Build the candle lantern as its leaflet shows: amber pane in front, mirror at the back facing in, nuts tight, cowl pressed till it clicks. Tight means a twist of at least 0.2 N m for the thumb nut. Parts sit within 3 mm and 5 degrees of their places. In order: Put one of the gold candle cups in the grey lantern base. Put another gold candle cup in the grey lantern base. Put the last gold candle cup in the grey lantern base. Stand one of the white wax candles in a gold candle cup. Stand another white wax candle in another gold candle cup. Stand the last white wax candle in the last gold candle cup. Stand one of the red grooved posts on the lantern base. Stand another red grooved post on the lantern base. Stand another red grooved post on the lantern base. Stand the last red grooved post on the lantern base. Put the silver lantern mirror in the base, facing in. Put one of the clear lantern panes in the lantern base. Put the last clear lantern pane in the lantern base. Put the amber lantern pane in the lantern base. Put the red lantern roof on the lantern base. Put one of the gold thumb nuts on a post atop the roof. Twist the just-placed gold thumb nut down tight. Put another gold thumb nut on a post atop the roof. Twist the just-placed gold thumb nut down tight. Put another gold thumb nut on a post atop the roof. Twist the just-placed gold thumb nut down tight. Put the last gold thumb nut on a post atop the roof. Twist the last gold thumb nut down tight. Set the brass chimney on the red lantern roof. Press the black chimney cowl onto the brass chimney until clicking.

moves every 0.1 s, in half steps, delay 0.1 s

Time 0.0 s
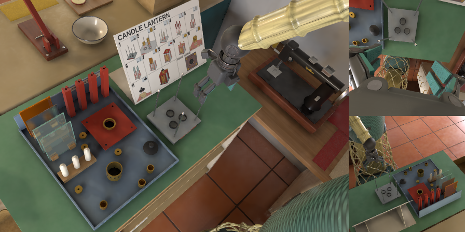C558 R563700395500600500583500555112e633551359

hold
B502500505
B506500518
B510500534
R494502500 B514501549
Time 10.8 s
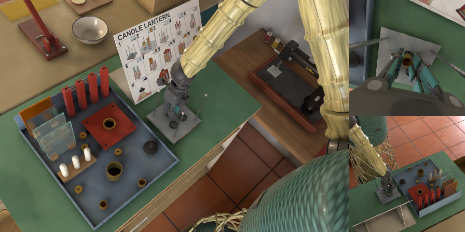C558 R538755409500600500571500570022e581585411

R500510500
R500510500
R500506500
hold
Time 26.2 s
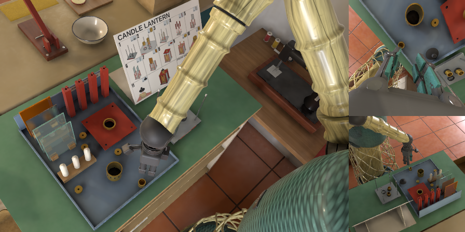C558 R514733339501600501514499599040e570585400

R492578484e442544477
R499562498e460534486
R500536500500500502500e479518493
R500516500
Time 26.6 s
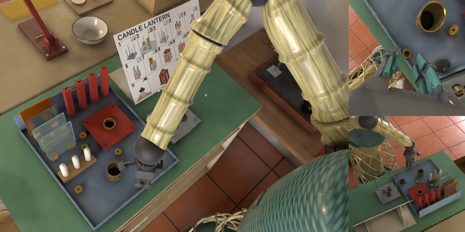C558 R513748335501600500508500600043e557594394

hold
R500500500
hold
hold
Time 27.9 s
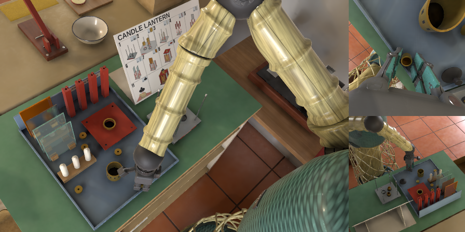C558 R513759336500600500508500600033e550601390

R500504500500500500485
hold
hold
hold
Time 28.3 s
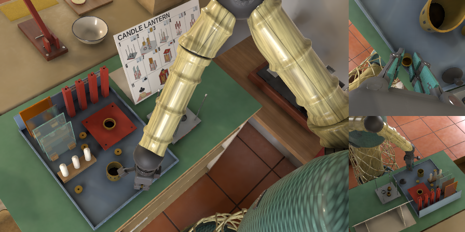C558 R513759335500600499508501600023e550601391

R500494500
R500478500500500500493
R502464500500500500504
R502458500
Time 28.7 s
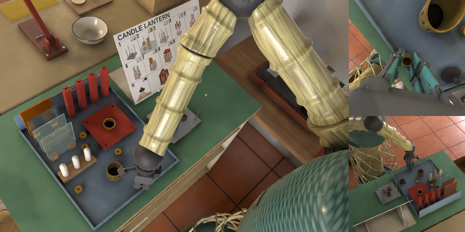C558 R513758335500600500508500600022e551600391

R500468500
hold
hold
hold
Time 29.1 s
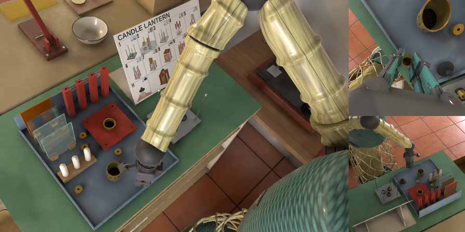C558 R513751336500600500508500600022e555595392

R500498498
hold
hold
hold
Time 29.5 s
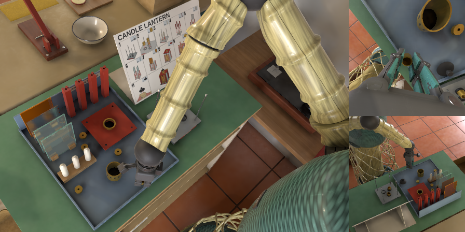C558 R513751335500600500508500600022e555595392

R501468502e521486515
R503434503e545468526
R506412510e562456532
R511406515500498500500e571456536
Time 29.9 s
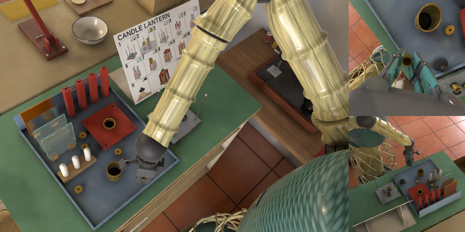C558 R513742336500600500508500600022e559592395

R514402526500496500500e582458545
R520406536500494498500e589464549
R527414548499492498500e596472553
R535424560499492498500e601480556
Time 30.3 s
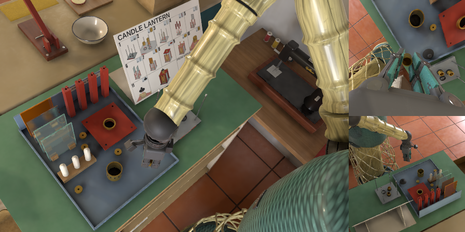C558 R517721343500600500504500600022e577582404

R540436570500490498500e602488560
R542448579500490500500e603498559
R545462585500488500500e603506559
R548472588500488498500e601514556
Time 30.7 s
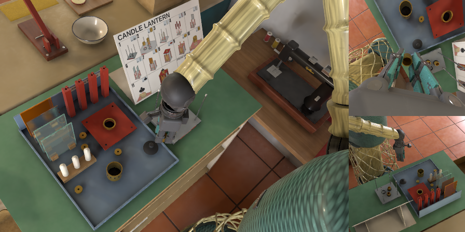C558 R526707361499600499495501600022e606580421

R550482591502488499500e600522552
R550492591502488499500e599528549
R550504591500488498500e592532545
R550514591500486498500e586536542
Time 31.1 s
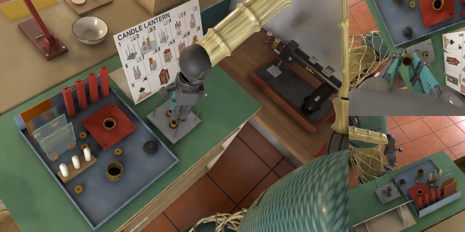C558 R536704379499600499487501599022e623584430

R549530586502488499500e575542539
R544548579502490499500e561546538
R537568567502490500500e537548532
R529582557502492500500e518546529
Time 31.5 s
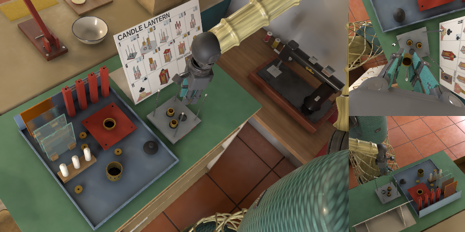C558 R546712397500600498479501598022e640594439

R521592540502494499500e494544525
R514600528e475546525
R508604516502498500500e462544521
R504602507e452540517
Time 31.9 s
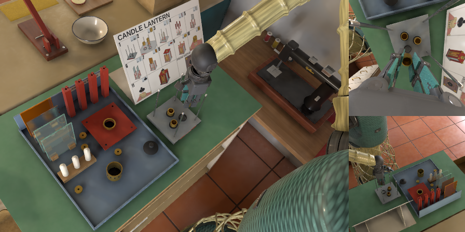C558 R550733405500600499475501597022e640604446

R503588503e455538514
R502570500e464534512
R502544499e479524509
R500522498e489512503
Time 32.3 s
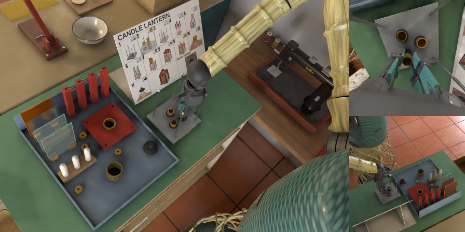C558 R550751406500600499474501597022e631612449

R500508498
hold
hold
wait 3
R498500500
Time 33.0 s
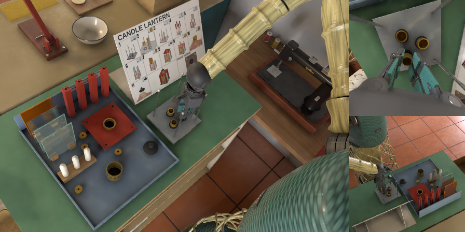C558 R550752406500600500474500597022e629614449

hold
hold
hold
R500498498
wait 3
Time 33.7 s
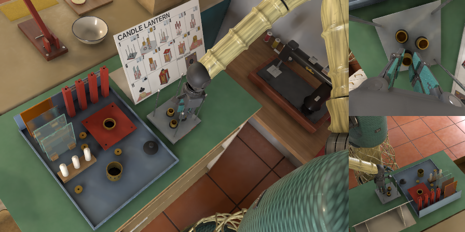C558 R550752406500600500474500597022e629614449

R500502500498500500500
R500506500
R500510498498500500500
R500510498
R500510500
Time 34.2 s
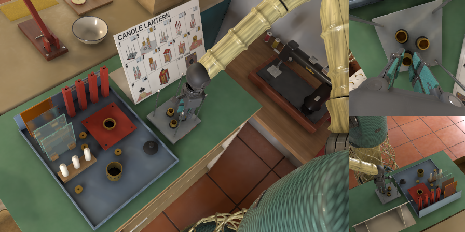C558 R550754406500600498474502597022e629615449

R500510500
R500510500
R498510500
R499508498
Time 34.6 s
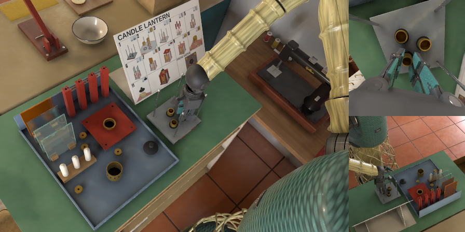C558 R550756406500600498474502597022e627616450

hold
hold
hold
hold
hold
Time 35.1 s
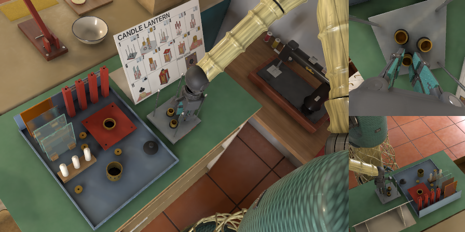C558 R550757406500600498474502597022e626616450

hold
hold
R500500500500500500511
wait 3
R498496500
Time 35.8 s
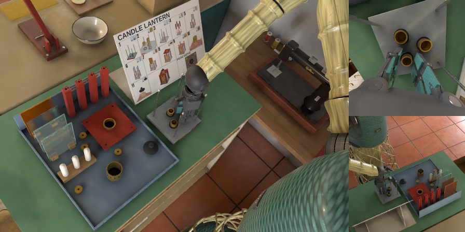C558 R550757406500600498474502597034e627616450

R499472498
R497442497
R492418492e534460486
R483404487500498500500e533458483
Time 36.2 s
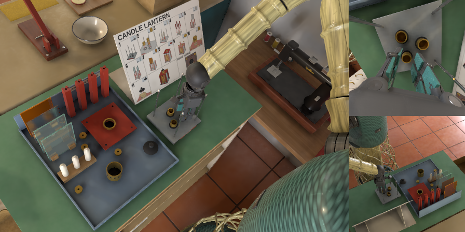C558 R550751406500600498474502597034e629612449

R471402483500496500500e517456480
R461408476500496498500e497458479
R446420468500494498500e471460474
R433430461500494500500e451462471
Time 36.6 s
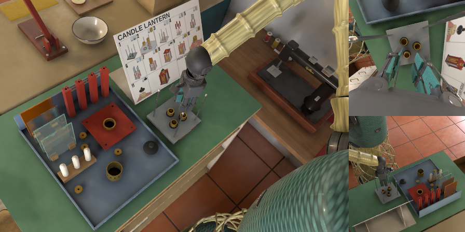C558 R544730402500600499472501596034e634603444

R425446455500494500500e433470471
R417458453500492498500e420476472
R412474449500492500500e411486470
R410486449500492500500e409492469
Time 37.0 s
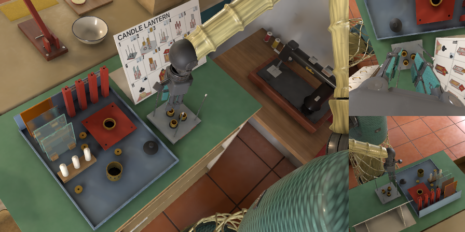C558 R528717393500600499467501594034e620596438

R410492447500490500500e405498466
R410498447502492500500e407504467
R410502449501492502500
R410502449500492502500
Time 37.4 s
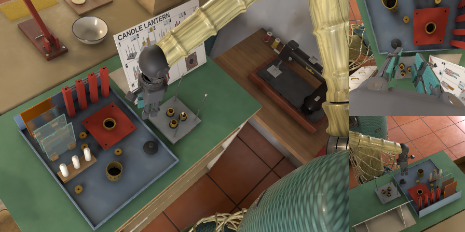C558 R508715381501600500461500592034e599595430

R410502449500492502500e415514460
R410502447501492502500e417520459
R410502449502490500500e418522457
R410502449502490500500e421522454
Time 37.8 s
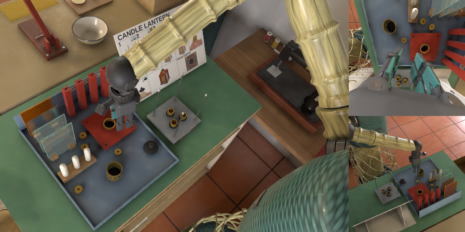C558 R488715369501600501455500590034e579598420

R412514449501492502500e423528454
R419530453501492502500e425538455
R438550466e438542466
R464566481500498502500
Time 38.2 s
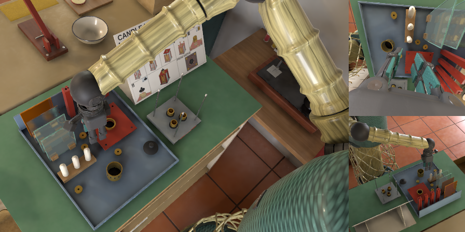C558 R467720357501600502449499586034e558607408

R485558492500498502500
R498536500
R501516502
hold
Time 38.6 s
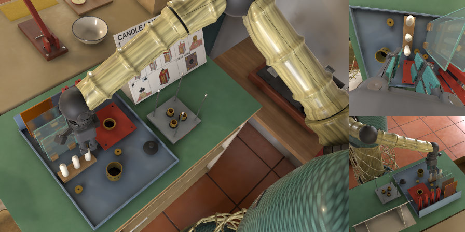C558 R464730355501600502448499585034e554612406

R500502500
hold
hold
hold
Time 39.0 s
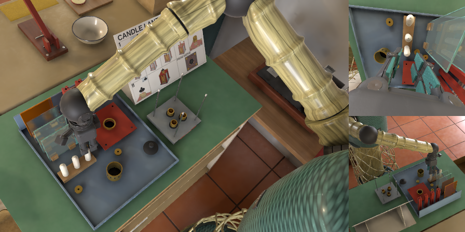C558 R464731355501600502448499585034e554612406

hold
hold
R502498500
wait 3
R498522500498500500500
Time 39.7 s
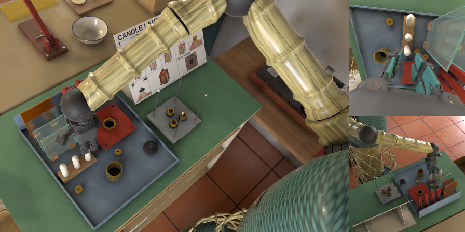C558 R464731355501600502448499585034e554612406

R496544499e488532507
R496554499498500501500
R498554500
R500548500
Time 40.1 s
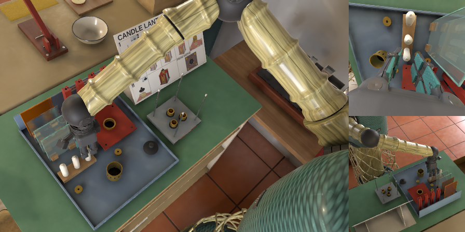C558 R464742355500600500448500585034e551619407

R500544500
R500530500e493520502
R500518500
hold
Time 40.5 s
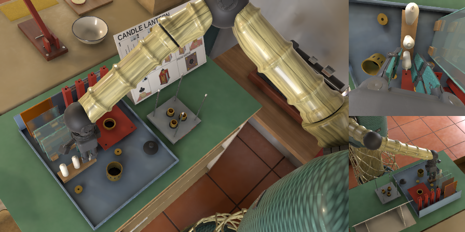C558 R464748355500600500448500585034e549622407

hold
R500498500500500500477
R500500500
hold
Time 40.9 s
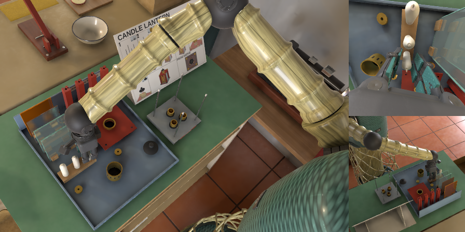C558 R464749355500600500448500585017e549623407

hold
R500496500
R500482500
R500464500500500500493
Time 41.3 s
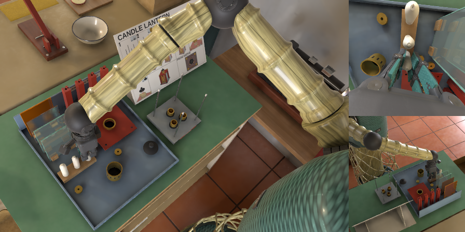C558 R464748355500600500448500585016e549623407

R500458498500500500504
R500464498
R500480500
hold
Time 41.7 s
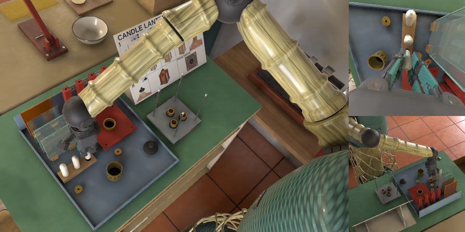C558 R464740355500600500448500585016e551618407

R500500500
hold
hold
hold
R502468500e511488507
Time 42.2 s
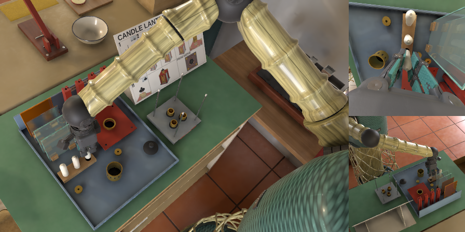C558 R464740355500600500448500585016e551617407

R504436501e523470508
R511412505e533456508
R518404509e541450510
R524404518e550448516
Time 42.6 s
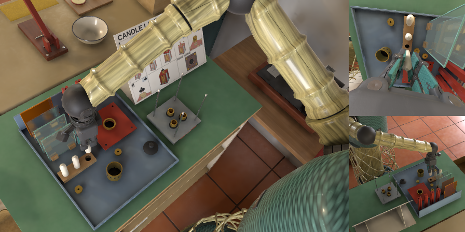C558 R466723357500600500448500585016e559608409

R531408524500502498500e555450520
R544414531500504498500e564452526
R555422536
R562434542498502500500
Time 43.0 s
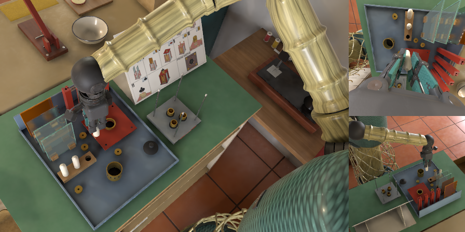C558 R473706362500600500450500586016e569600413

R568444550499504498500e582470537
R575456554e587476540
R579466557500504498500e589482541
R581474557500504498500e591486541
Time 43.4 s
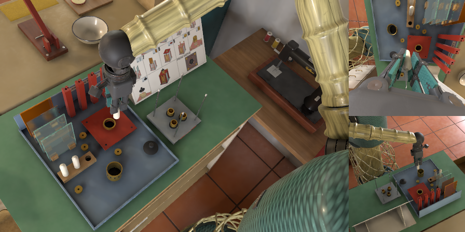C558 R489694373500600500451500587016e587592421

R583480558500504498500e591492539
R582490560500504498500e592498537
R582496560499504498500e592504535
R582506560499504498500e590510535
